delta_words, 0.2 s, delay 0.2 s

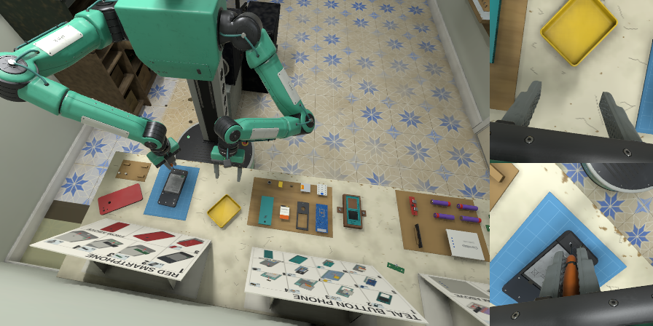R -310 867 472, 0 100 1, 70 0 71, 15. L -76 832 401, -6 94 -34, -99 0 16, 71. Base. Camera 1751, -1 88 48, 100 2 0

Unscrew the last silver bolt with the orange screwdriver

R up 4 near 1 ccw 12 close 15 L down 1 near 2 tipaway 0 B500500500
